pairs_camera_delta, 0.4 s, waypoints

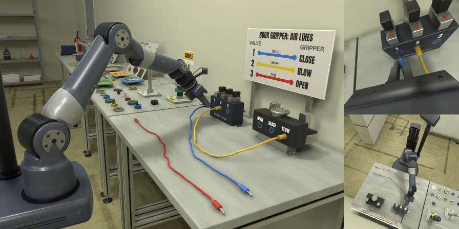R 155 -47 1287, 60 62 50, 43 28 -86, 12. Base. Camera 411, 0 -95 -30

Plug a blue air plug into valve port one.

position x=+6 y=-2 z=+3 rotation rx=+0.0 ry=+0.0 rz=+0.0 grip=-12 | base forward=+0 left=+0 turn_left=+0.0
